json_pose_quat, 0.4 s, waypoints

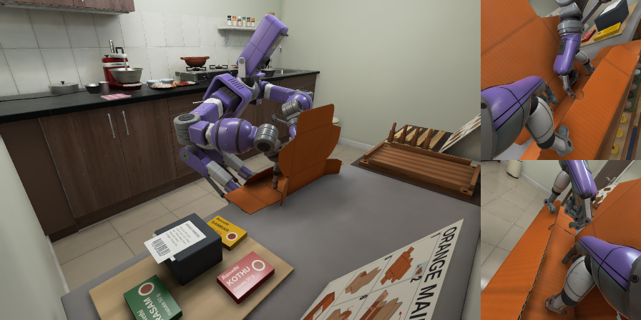R 444 -426 776, 1 -1 -100, 62 78 0, 50, tips 16 3 124, 14 91 125, 6 44 74, -10 40 66. L 458 -306 816, 9 -14 -99, -50 85 -17, 29, tips 16 -17 107, 16 -79 108, 6 -44 74, -10 -40 66. Base. Camera 585 -1213 1238, -34 84 -43, 93 37 0
{"right": {"position": [0.444, -0.426, 0.776], "rotation": [0.009, 0.328, 0.945, -0.003], "gripper": 0.050, "thumb": [0.016, 0.003, 0.124], "index": [0.014, 0.091, 0.125], "middle": [0.006, 0.044, 0.074], "ring": [-0.010, 0.040, 0.066]}, "left": {"position": [0.458, -0.306, 0.816], "rotation": [0.023, -0.263, 0.961, -0.082], "gripper": 0.029, "thumb": [0.016, -0.017, 0.107], "index": [0.016, -0.079, 0.108], "middle": [0.006, -0.044, 0.074], "ring": [-0.010, -0.040, 0.066]}, "base": [0.000, 0.000, 0.000]}

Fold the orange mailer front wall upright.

{"right": {"position": [0.442, -0.426, 0.760], "rotation": [0.001, 0.321, 0.947, 0.000], "gripper": 0.035, "thumb": [0.013, 0.009, 0.125], "index": [0.017, 0.094, 0.126]}, "left": {"position": [0.467, -0.307, 0.810], "rotation": [0.024, -0.261, 0.961, -0.082], "thumb": [0.013, -0.016, 0.106], "ring": [-0.010, -0.040, 0.067]}, "base": [0.000, 0.000, -0.001]}
